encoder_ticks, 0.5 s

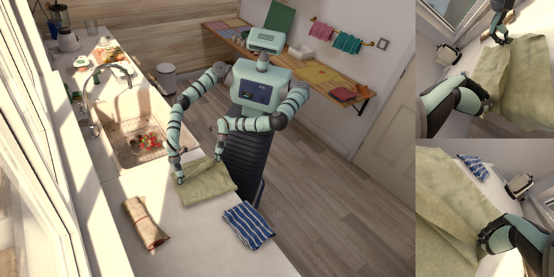R joints 65 38 -63 50 108 -51 -21, 643 -197 932, 4 -3 -100, 69 73 1, 0, tips 14 37 103, 19 47 105, 3 44 104. L joints 93 13 -97 92 84 -100 151, 439 -69 968, 0 1 -100, -97 -23 -1, 0, tips 14 -37 103, 17 -49 106, 4 -44 104. Torso joints 336. Base. Camera 1442 237 2063, -70 -26 -67, -39 92 6
2788,2484,1331,2615,3275,1463,1809,0,14,37,103,19,47,105,3,44,104,3110,2201,948,3098,3006,915,3762,0,14,-37,103,17,-49,106,4,-44,104,336,0,0,2048

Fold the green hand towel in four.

2788,2468,1334,2590,3278,1461,1794,32,12,15,105,17,63,105,3,63,105,3108,2202,947,3098,3002,917,3761,0,15,-51,96,17,-34,99,4,-41,102,336,0,0,2048
